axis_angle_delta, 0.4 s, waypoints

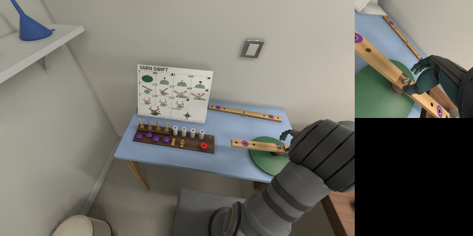R 414 -246 123, 1 3 -100, 100 2 1, 43, tips 12 12 105, 18 67 106, 4 67 105. Base. Camera 15 171 683, 64 11 -76, 17 -99 0

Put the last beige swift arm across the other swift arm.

position: 14.6 5.6 -1.5; rotation: -0.28 0.19 -0.94 3.5; gripper: 4.3; thumb: 0.0 0.0 0.0; index: 0.0 0.0 0.0; middle: 0.0 0.1 0.0
base: 0.0 0.0 0.0
